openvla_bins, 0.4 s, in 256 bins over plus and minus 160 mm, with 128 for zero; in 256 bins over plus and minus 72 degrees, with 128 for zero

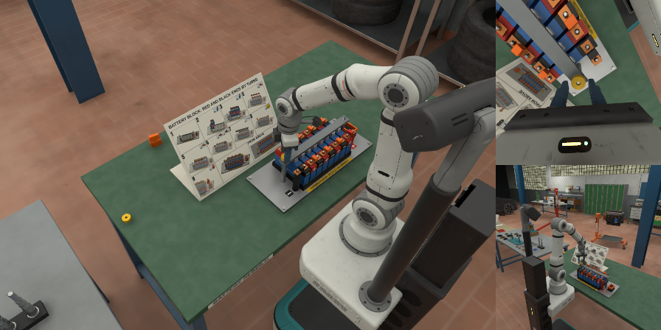R 126 -37 1286, 1 64 77, 13 76 -64, 38. Base. Camera 1117, -1 -65 -76

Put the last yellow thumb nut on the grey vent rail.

128 107 103 128 128 128 88 128 128 128
